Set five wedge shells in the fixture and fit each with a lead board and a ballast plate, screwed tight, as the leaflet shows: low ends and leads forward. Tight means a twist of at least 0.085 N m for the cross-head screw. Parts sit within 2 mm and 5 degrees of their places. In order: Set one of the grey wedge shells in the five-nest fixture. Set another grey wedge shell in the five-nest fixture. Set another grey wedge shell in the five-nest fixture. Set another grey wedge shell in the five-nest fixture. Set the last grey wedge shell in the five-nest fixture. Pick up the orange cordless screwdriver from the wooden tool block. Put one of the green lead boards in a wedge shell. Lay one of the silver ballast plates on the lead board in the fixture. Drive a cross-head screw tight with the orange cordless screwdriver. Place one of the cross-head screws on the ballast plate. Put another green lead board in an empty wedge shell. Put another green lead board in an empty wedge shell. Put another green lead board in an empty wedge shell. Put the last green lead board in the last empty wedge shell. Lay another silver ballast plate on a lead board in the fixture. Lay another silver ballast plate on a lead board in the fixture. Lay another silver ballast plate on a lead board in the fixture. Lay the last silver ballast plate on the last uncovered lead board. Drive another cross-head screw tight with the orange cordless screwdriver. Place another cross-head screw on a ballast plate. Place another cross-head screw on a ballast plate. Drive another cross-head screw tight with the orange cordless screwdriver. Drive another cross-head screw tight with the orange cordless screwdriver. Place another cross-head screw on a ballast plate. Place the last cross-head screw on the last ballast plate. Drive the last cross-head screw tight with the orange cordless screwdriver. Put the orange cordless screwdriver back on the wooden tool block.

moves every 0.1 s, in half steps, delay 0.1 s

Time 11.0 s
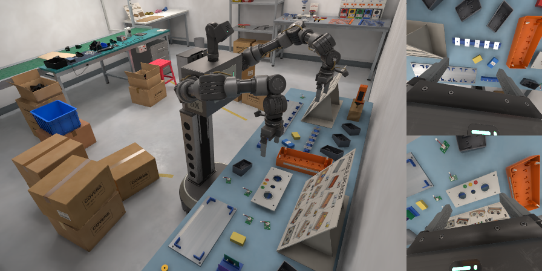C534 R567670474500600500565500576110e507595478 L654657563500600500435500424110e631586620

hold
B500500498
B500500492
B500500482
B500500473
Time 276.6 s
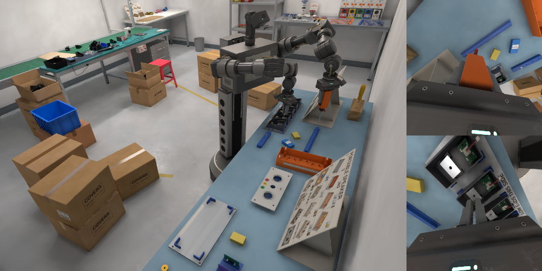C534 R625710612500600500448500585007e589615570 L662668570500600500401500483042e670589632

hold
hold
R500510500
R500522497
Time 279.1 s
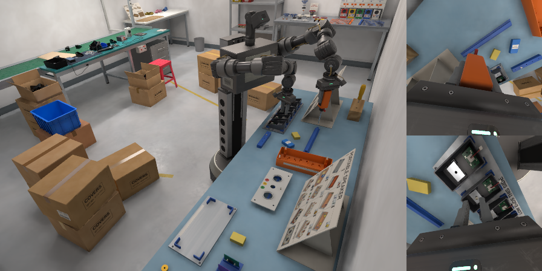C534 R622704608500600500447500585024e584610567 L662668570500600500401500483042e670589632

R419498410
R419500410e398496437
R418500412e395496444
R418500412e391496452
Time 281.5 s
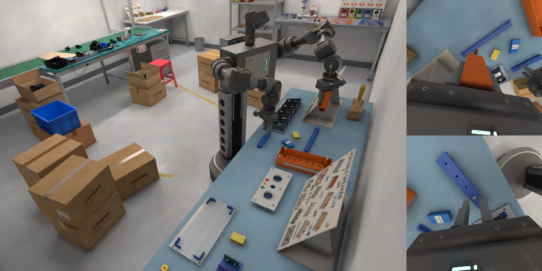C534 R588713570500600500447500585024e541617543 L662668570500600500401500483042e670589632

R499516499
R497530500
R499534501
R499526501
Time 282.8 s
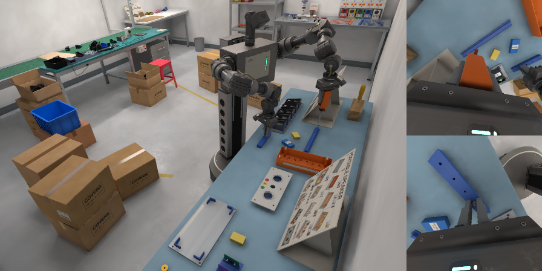C534 R587720570500600500447500585008e542623542 L662668570500600500401500483042e670589632

R500500500
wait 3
R500484500
R500466500
R500442500e495448509
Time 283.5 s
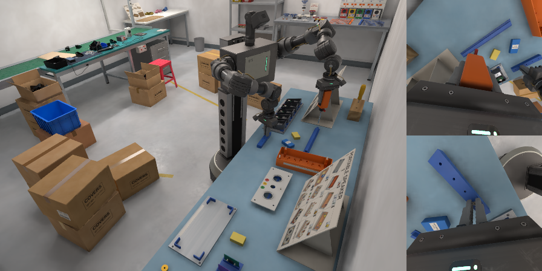C534 R587720570500600500447500585008e541622542 L662668569500600500401500483042e670589632

R503428505
R521424521
R539434540
R560458559
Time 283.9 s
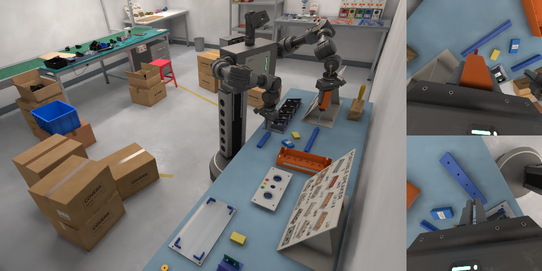C534 R589707571501600500448501585008e541612544 L662668570500600500401500483042e670589632

R572484569
R580498576
R575504575e599500545
R566516567500500500500
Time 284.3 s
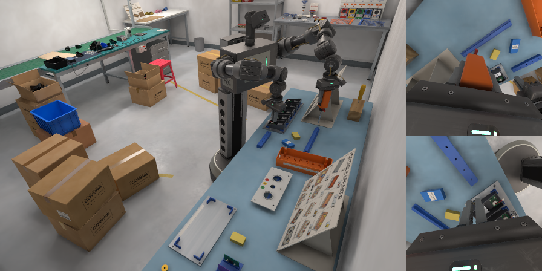C534 R602702583500600500448500585008e557608550 L662668570500600500401500483042e670589632

R554532553
R533540532
R514540515
R503526503
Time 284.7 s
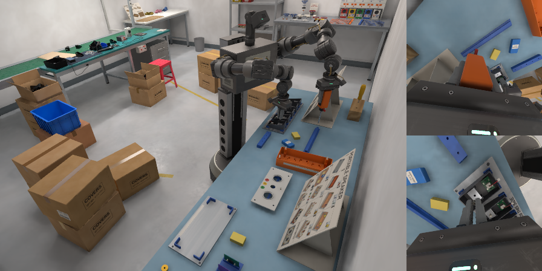C534 R613707594499600500447500585008e572612557 L662668570500600500401500483042e670589632

R499512501
hold
hold
hold
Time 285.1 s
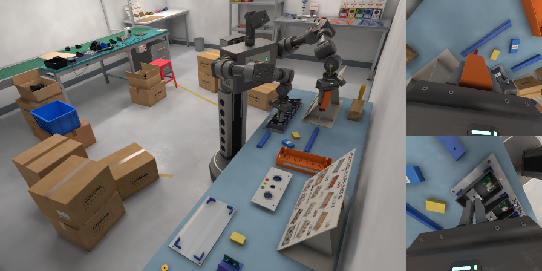C534 R613710594500600500448500585008e573615557 L662668569500600500401500483042e670589632

R499514499
R499528499
R499534499
R500526500
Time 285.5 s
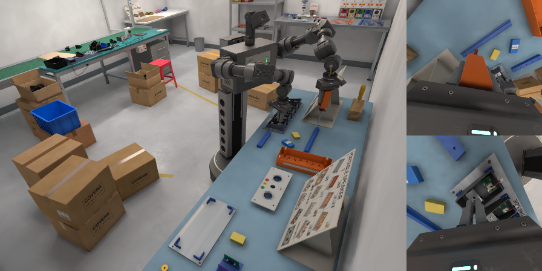C534 R613713594500600500448500585008e574617557 L662668570500600500401500483042e670589632

R500514500
R499508501
hold
hold
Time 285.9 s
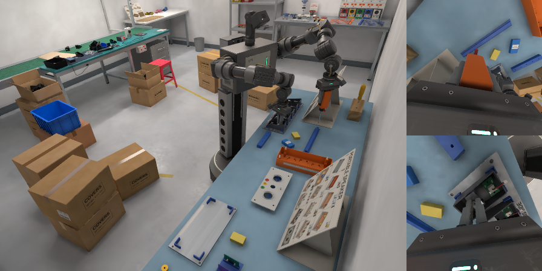C534 R613717594500600500448500585008e574620557 L662668570500600500401500483042e670589632

hold
R500500500500500500514
R500500500500500500510
hold
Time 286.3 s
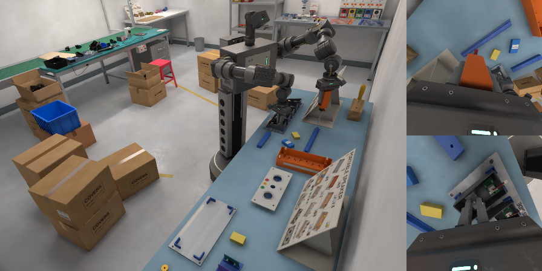C534 R613717594500600500447500585019e574620557 L662668570500600500401500483042e670589632

hold
R499488501 L492498509500502500500
R499470501 L480498522500506500500
R496446496 L462496543500510500500
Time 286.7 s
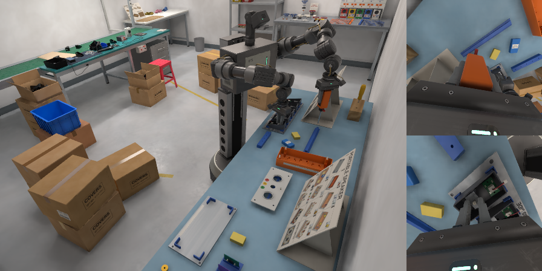C534 R613716594500600500448500585018e574620557 L662668570500600500401500484042e670589632

R487426488e470436498 L444496563500514500500
R470428471 L432496576500518500500e528476535
R447452445 L426496584500520500500e525478532
R429482426 L424496583501520501500e519480527
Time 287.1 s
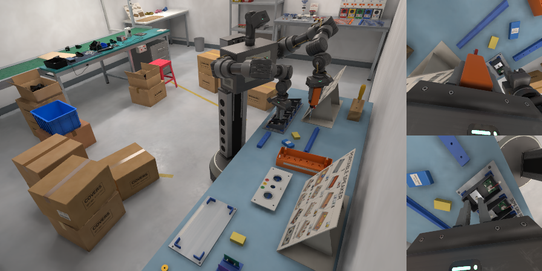C534 R609703590500600499447501585018e569609556 L651668582500600499400500494042e675586638

R423498418 L424498583501518501500e511484521
R421502417 L424498583503520500500e504484517
R421500420 L425498585501520501500e498486511
R422498423500500500500 L429502584501520501500e495490503
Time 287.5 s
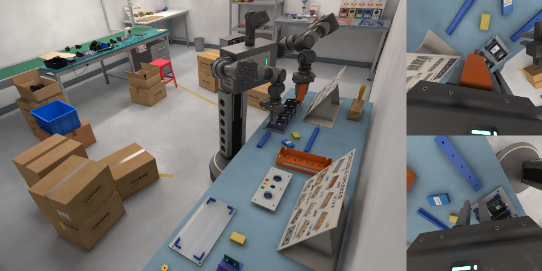C534 R595702575500600500448500585018e550608548 L637668598501600500400501507042e678582642

R426498424 L434514578501518501500e491496495
R438500434 L448526558501514501500e488506487
R453502450 L468536533
R473502471 L488530513
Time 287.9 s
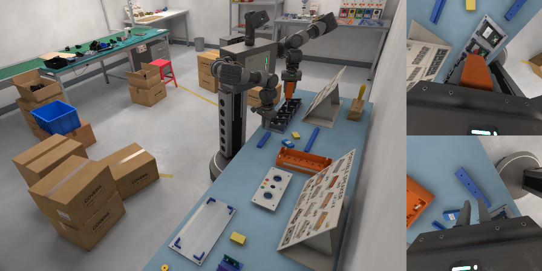C534 R581702561501600500447500585018e530608543 L625671611500600499402500518042e677581642

R488500487
L501502501
hold
hold
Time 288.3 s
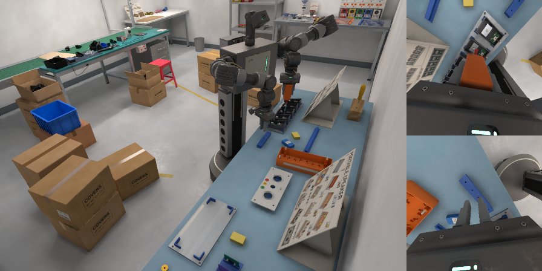C534 R579702558500600500447500585018e525609543 L625674612500600500402500518042e677584640

L500500500
L500504497
L501506496
L500508494
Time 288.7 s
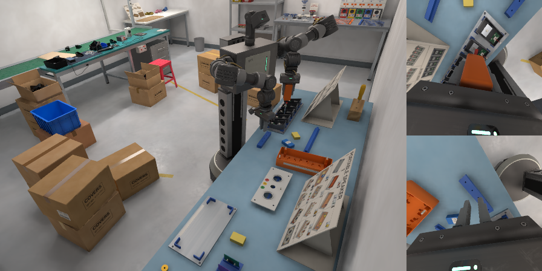C534 R579702559500600500448500585018e525609543 L625675612500600500402500518042e677584640

L500510497501502499500
L499510501
L499510501
L499508501
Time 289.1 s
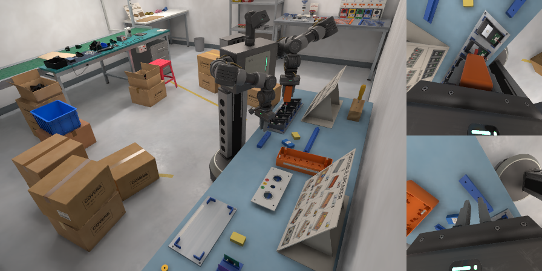C534 R579702559500600500448500585018e525609543 L625677611500600501402500518042e676586638

L500510500
L501510501
L501510501500502500500
L499510501
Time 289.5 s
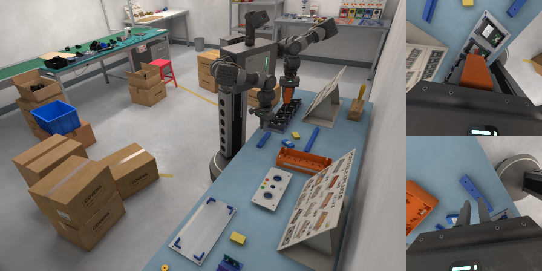C534 R579702559500600500448500585018e525609543 L625680611500600501402500519042e676587637

L499510501
L499512501
L500510500
hold
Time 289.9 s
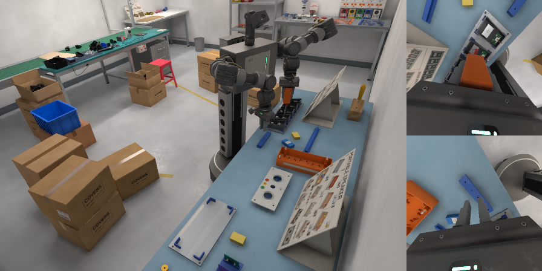C534 R579702559500600500448500585018e525609543 L624680611501600500402501519042e676588637

L503508500
hold
L501506501500502500500
hold
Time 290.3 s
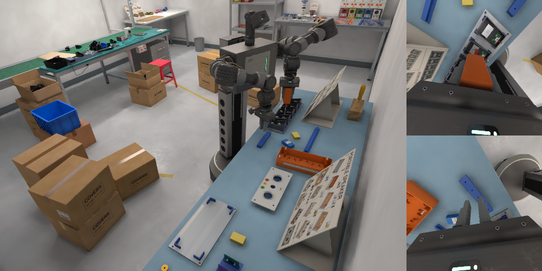C534 R579702559500600500448500585018e525609543 L625680611500600500402500519042e676588637

L500508500
hold
hold
hold
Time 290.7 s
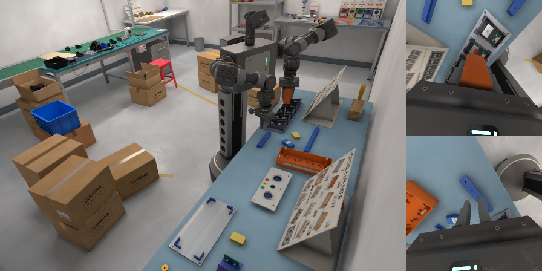C534 R579702559500600500448500585018e525609543 L624680611501600500402501520042e676588636

hold
L501508501500502500500
hold
hold
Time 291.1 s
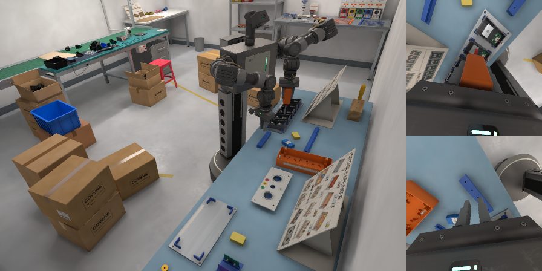C534 R579702559500600500448500585018e525609543 L624681611501600500402501521042e676588636

hold
hold
L500508500
hold
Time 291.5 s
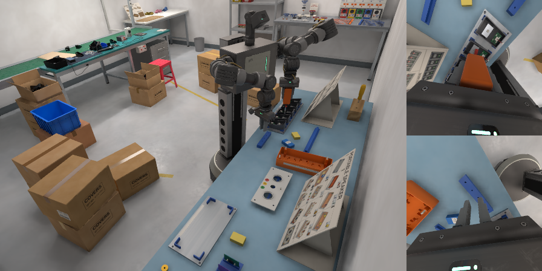C534 R579702559500600500448500585018e525609543 L625681611501600500402501521042e676588636

L501508501500502500500
hold
hold
hold
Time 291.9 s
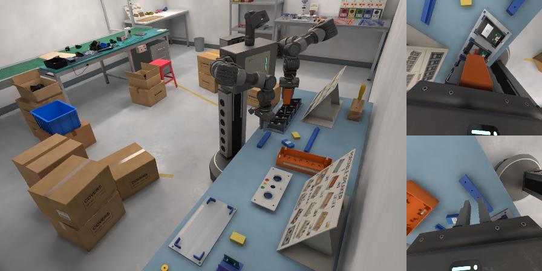C534 R579702559500600500448500585018e525609543 L624681611501600500402501522042e676588636

L501508499
hold
hold
L501508501500502500500
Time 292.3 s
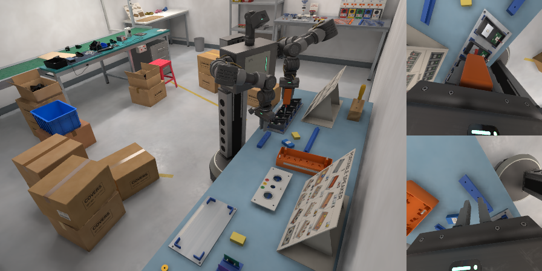C534 R579702559500600500448500585018e525609543 L624681611501600500402501522042e676589636

hold
hold
hold
hold
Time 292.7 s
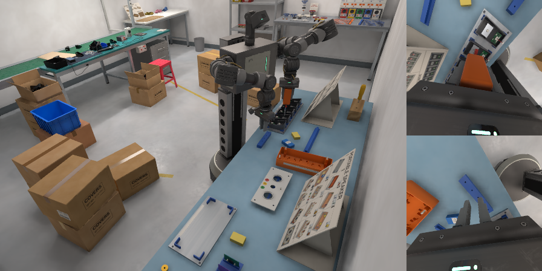C534 R579702559500600500448500585018e525609543 L625682611501600500403501523042e676589636

L500508500
hold
L500508500500502500500
hold
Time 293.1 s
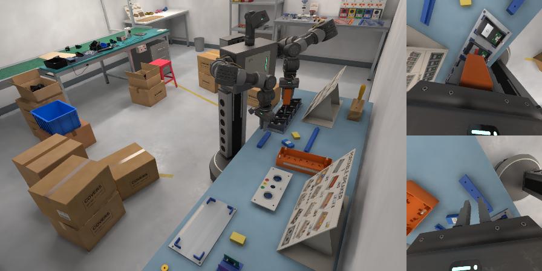C534 R579702559500600500448500585018e525609543 L624682611501600500403501523042e676589636

hold
L503508500
hold
hold
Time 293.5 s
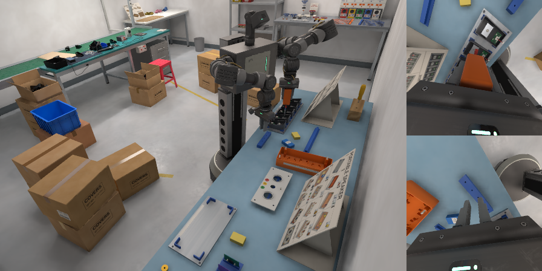C534 R579702559500600500448500585018e525609543 L625682611501600500403501524042e676589636

hold
L500508500500502500500
hold
hold
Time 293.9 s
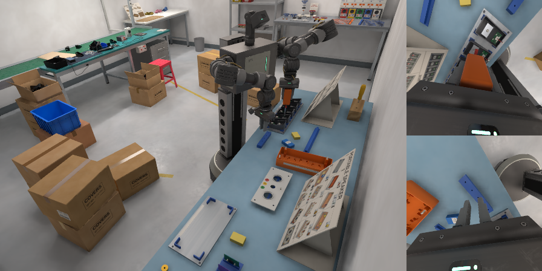C534 R579702559500600500448500585018e525609543 L624682611501600500403501524042e676589636

hold
hold
hold
hold
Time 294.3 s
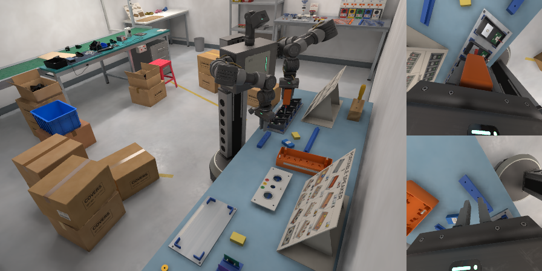C534 R579702559500600500448500585018e525609543 L624682611501600500403501523042e676589636

L503510500
L501498499500500500500
hold
hold
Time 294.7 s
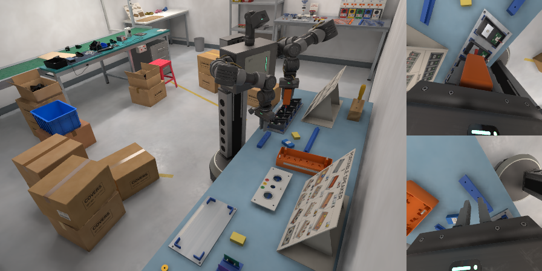C534 R579702559500600500448500585018e525609543 L624682611501600500402501522042e676589636

hold
hold
L500498500499494499500
L500498500499488499500
L500498500499482499500
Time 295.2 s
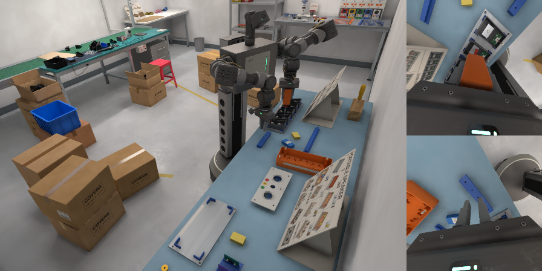C534 R579702559500600500448500585018e525609543 L624682611501600500402501519042e676589636

L500496500499482499500
L500488500
L500474500499494501500
L500456500
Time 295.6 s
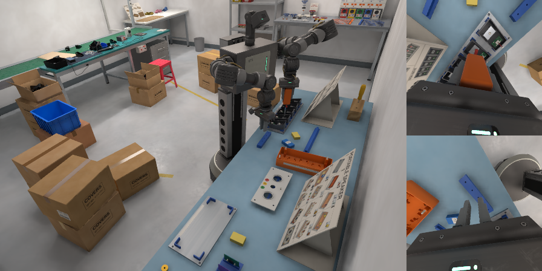C534 R579702559500600500448500585018e525609543 L624681611501600500400501510042e676589636

L496442496
L480440471
L461446444
L446474423e426486466
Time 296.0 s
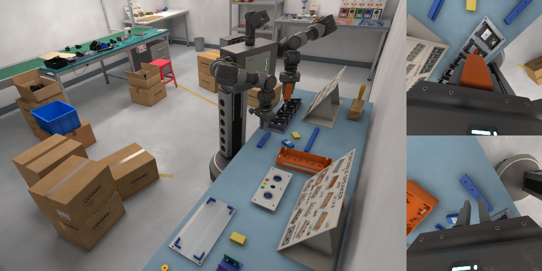C534 R579702559500600500447500585018e525609543 L622671608500600499400500509042e675583639

L442502417e422504455
L458530442e445520459
L478538470
L495528493
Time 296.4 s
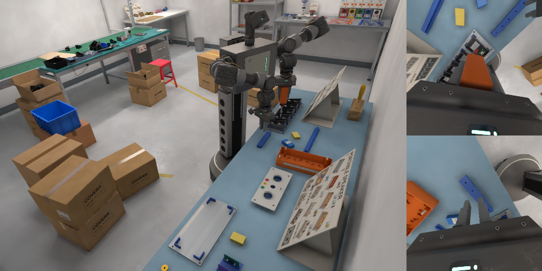C534 R578702558500600500448500585018e525609543 L613672595501600500400501509042e662583632

hold
hold
hold
hold
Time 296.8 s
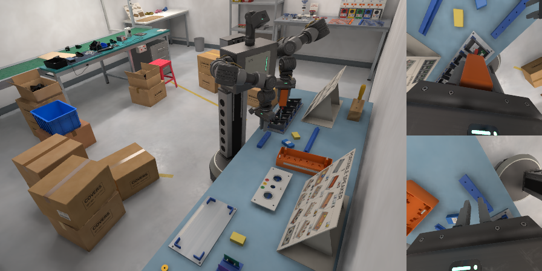C534 R579702559500600500447500585018e525609543 L613674594500600499400500509042e661586630

L501502499
L503506497
L501508496
L500510497
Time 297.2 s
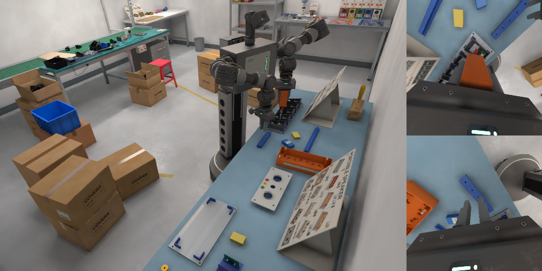C534 R579702559500600500448500585018e525609543 L613675594500600500400500509042e661586630

L499510499500502500500
L500510500
L500510500
L499510501
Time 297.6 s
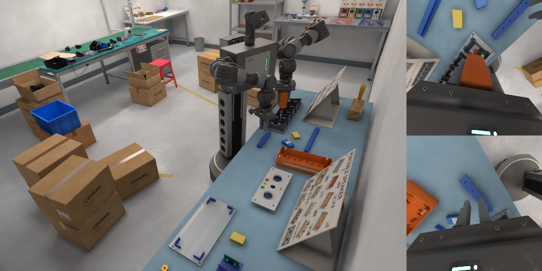C534 R579702559500600500448500585018e525609543 L613678593500600500400500510042e661588629

L499510501
L499510501
L500510500500502500500
L501510501
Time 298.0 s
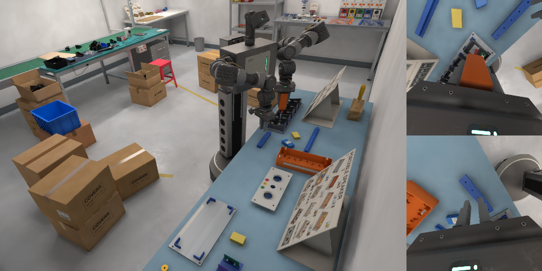C534 R579702559500600500448500585018e525609543 L613680593500600500400500510042e661590628

L501512501
L501510501
hold
hold
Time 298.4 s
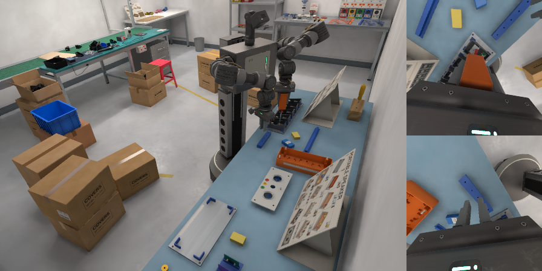C534 R579702559500600500448500585018e525609543 L613680594500600499401500511042e661590628

L500508500
hold
L500508500501502501500
hold
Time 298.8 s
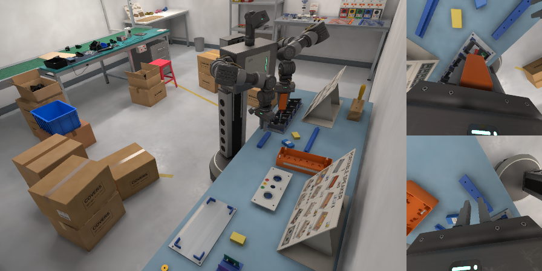C534 R579702559500600500448500585018e525609543 L613680594501600499401501511042e661590627

hold
hold
L501508501
hold
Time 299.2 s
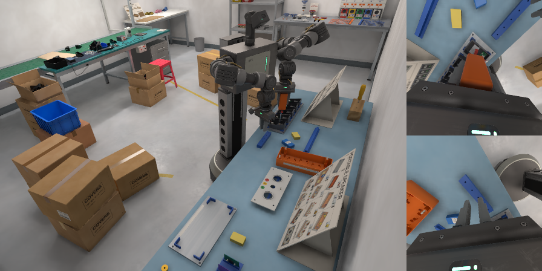C534 R579702559500600500448500585018e525609543 L613680593500600500401500511042e661590627

L500508500500502500500
L500508500
L500510500
hold
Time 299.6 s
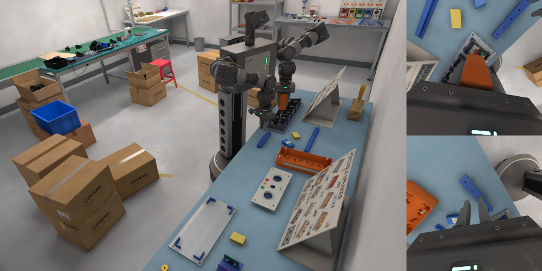C534 R579702559500600500448500585018e525609543 L613681593500600500401500512042e661590627

L501508501
hold
hold
L500508500
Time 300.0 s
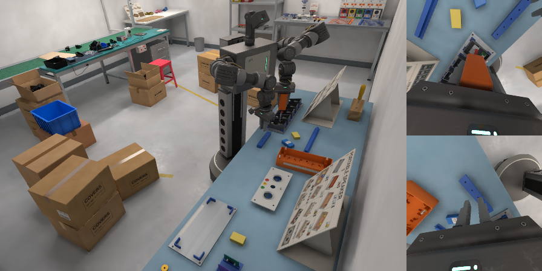C534 R579702559500600500448500585018e525609543 L613681594500600499401500512042e661590627

L500508500501502499500
hold
L501510501
hold
